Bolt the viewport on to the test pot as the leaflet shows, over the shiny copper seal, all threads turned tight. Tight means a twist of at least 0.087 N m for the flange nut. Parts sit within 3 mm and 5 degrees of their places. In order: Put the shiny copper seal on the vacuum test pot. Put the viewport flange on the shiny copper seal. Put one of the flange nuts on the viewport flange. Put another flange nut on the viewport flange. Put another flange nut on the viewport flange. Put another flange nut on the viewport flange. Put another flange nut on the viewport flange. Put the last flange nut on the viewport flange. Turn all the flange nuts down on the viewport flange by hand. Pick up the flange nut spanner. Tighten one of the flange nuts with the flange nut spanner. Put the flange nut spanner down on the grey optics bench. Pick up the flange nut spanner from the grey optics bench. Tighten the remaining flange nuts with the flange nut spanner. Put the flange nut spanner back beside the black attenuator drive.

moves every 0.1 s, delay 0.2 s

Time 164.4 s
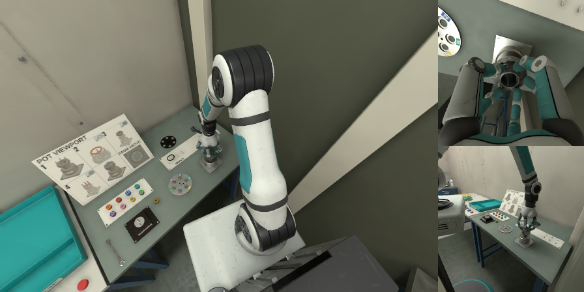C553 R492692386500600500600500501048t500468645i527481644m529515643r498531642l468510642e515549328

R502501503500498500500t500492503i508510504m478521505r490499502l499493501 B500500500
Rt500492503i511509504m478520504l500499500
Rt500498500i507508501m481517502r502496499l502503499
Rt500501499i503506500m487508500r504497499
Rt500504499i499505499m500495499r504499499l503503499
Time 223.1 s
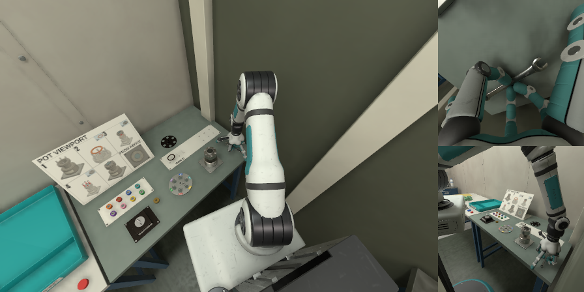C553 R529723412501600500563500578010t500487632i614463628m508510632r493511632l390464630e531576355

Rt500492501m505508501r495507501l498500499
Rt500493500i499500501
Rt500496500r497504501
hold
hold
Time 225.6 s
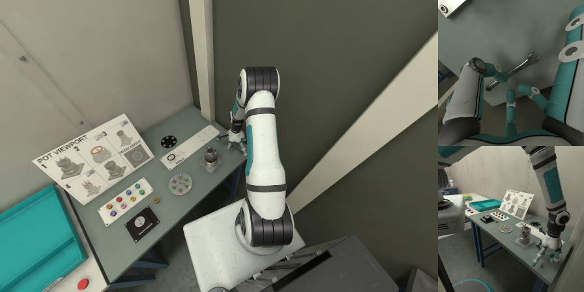C553 R529717413502600503562497579025t500480632i613463629m512517632r488517632l387464629e531571352

R498512500503499498500t500499501i501500499m500500501r500500501l498499498
R500508500502500499500t500501500m499499500r501499500l499500500
R501504500t500503498i499500501m498497498r502497498l503501503
Rt500500501i502499498m500500501r500500501l499500500
Ri502499497r500501501
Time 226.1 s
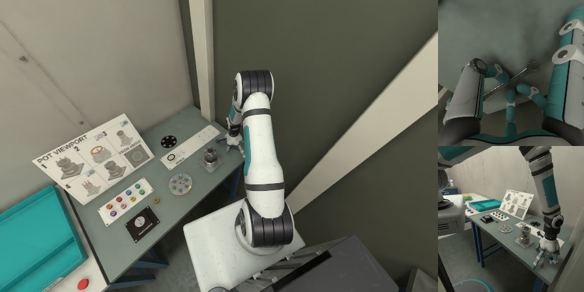C553 R528723414506599508560490579021t500482632i611464631m511515632r489515632l387463629e528575354

R500501499l497499497
Ri502500497l496499496
Rt500500501m499499500r501499500l499500499
Rt500503501i502499498m497496500r503496500
Rt500503501i502499498
Rt500503501m497496500r503496500
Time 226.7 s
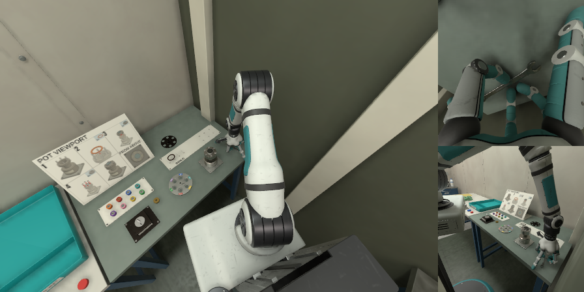C553 R527724414505599509560490579019t500483631i611464631m511515633r490515633l387464629e528575355

Rt500504501m497496500r503496500
Rt500499500m499499499r500499499
Rt500501499i501500499m498498498r501498498l501500500
Rt500502498i498500502m498497497r502498497l503501503
Ri496501503l505501504
Rt500502499i495501504m499498498l505501505
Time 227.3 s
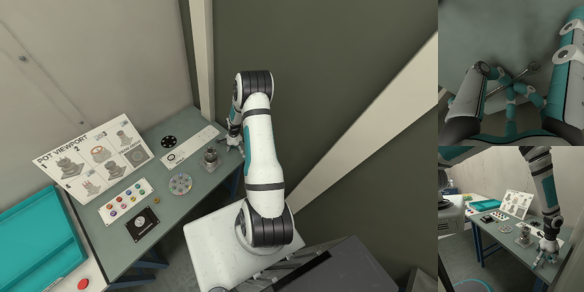C553 R528724414506599509560490579009t500487631i611464631m507510633r493510632l388464630e528575355

Ri494502505r502498498l506502505
hold
Rr501497498l506502505
Ri494501505m499498499
Rl504501504
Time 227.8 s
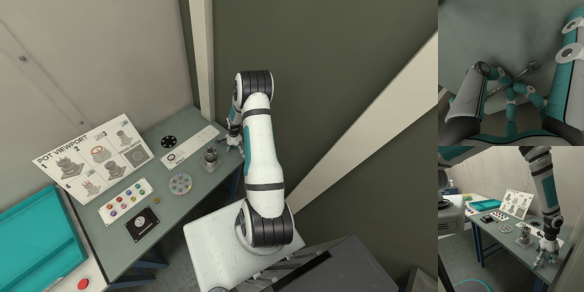C553 R528724414506600508560490579009t500487631i610465632m507510632r493510632l390465632e528575355

hold
Ri496501503l503500503
hold
hold
R501499500i495502504
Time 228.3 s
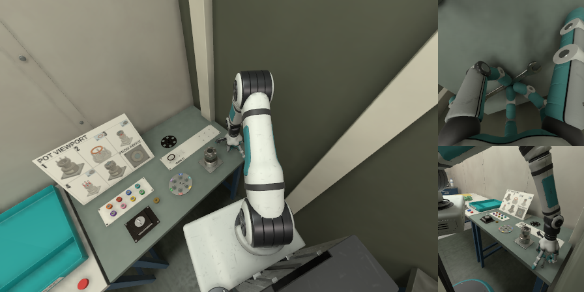C553 R527724414505600508560490579008t500487631i610464632m507510632r493510632l389464631e528575355

R501497500
R501494500500500500500i494502505l503501502
R500491499498500501500
R501489499497500503500
R501488500496500504500
